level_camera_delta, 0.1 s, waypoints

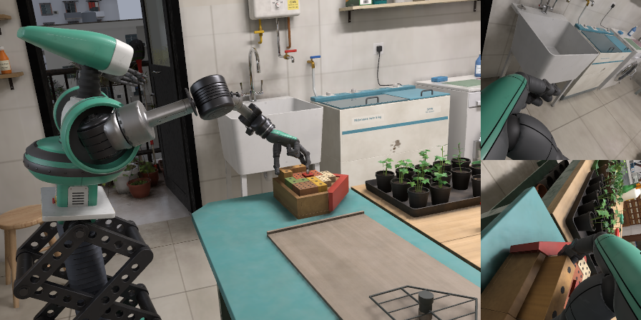R 133 445 1382, 14 89 -44, 96 0 29, 86, tips 14 -4 125, 23 99 126, 7 95 126, -10 43 56, -22 42 51. L -429 149 1826, 89 45 -11, -9 -7 -99, 96, tips 15 12 123, 21 -106 124, 4 -106 125, -13 -107 122, -28 -104 102. Base. Camera 1324, -2 28 96, 100 8 0

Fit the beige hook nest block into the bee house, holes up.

R500510500500500500503t500499500i500502500m500502500r501499500l500500500 L499500500500500500500 B500500500
